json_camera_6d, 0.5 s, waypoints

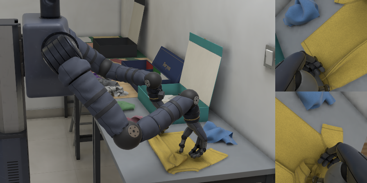R 191 232 1635, -42 89 15, 85 34 40, 31, tips 15 24 124, 21 69 125, 4 70 125, -13 70 121, -27 72 109. L 75 167 1832, -43 88 18, -87 -35 -35, 31, tips 15 -24 124, 21 -69 125, 4 -69 125, -13 -70 121, -28 -72 110. Base. Camera 1556, 2 -95 -31
{"right": {"position": [0.191, 0.232, 1.635], "rotation": [-0.303, -0.300, 0.904, 0.854, 0.337, 0.398], "gripper": 0.031, "thumb": [0.015, 0.024, 0.124], "index": [0.021, 0.069, 0.125], "middle": [0.004, 0.070, 0.125], "ring": [-0.013, 0.070, 0.121], "little": [-0.027, 0.072, 0.109]}, "left": {"position": [0.075, 0.167, 1.832], "rotation": [0.251, 0.307, -0.918, -0.866, -0.353, -0.354], "gripper": 0.031, "thumb": [0.015, -0.024, 0.124], "index": [0.021, -0.069, 0.125], "middle": [0.004, -0.069, 0.125], "ring": [-0.013, -0.070, 0.121], "little": [-0.028, -0.072, 0.110]}, "base": [0.000, 0.000, 0.000]}

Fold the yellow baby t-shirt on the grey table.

{"right": {"position": [0.217, 0.196, 1.632], "rotation": [-0.360, -0.295, 0.885, 0.876, 0.219, 0.429], "gripper": 0.034, "thumb": [0.015, 0.022, 0.124], "index": [0.021, 0.071, 0.125], "middle": [0.004, 0.071, 0.125], "ring": [-0.013, 0.072, 0.121], "little": [-0.027, 0.074, 0.109]}, "left": {"position": [0.102, 0.134, 1.829], "rotation": [0.250, 0.304, -0.919, -0.910, -0.251, -0.330], "gripper": 0.031, "thumb": [0.015, -0.024, 0.124], "index": [0.021, -0.070, 0.126], "middle": [0.004, -0.069, 0.125], "ring": [-0.013, -0.070, 0.121], "little": [-0.028, -0.071, 0.109]}, "base": [0.000, 0.000, 0.000]}
